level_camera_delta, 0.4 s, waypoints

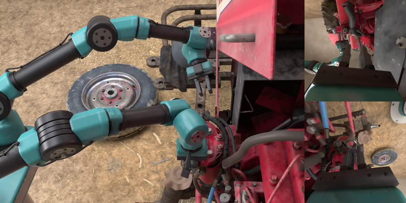R 43 1060 683, 1 100 1, -100 1 7, 12. L 112 1017 966, 14 34 -93, 96 -29 4, 25. Camera 1972, -6 74 67, 100 9 0

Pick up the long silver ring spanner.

R500470500500500500488 L500500500
